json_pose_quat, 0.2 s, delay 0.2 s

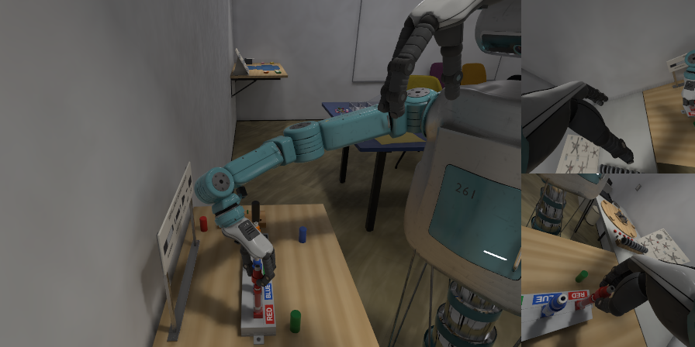R 548 -227 951, 0 0 -100, -31 95 0, 18, tips 16 28 124, 24 61 126, 6 60 125. L 472 28 1383, 0 0 -100, -100 0 0, 96, tips 15 12 123, 21 -106 124, 4 -106 125. Base. Camera 834 252 1465, -48 -77 -43, -85 53 -1
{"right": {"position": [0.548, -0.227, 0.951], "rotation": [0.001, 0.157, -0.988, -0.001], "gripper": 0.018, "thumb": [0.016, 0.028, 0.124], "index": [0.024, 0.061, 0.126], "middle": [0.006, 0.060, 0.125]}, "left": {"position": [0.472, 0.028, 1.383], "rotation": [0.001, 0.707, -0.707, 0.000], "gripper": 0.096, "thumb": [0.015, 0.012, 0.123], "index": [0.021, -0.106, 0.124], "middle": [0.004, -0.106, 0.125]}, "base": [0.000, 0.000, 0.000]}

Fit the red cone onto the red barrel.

{"right": {"position": [0.548, -0.227, 0.947], "rotation": [0.000, 0.159, -0.987, -0.001], "gripper": 0.003, "thumb": [0.016, 0.037, 0.122], "index": [0.023, 0.056, 0.124], "middle": [0.006, 0.056, 0.124]}, "left": {"position": [0.472, 0.027, 1.383]}}
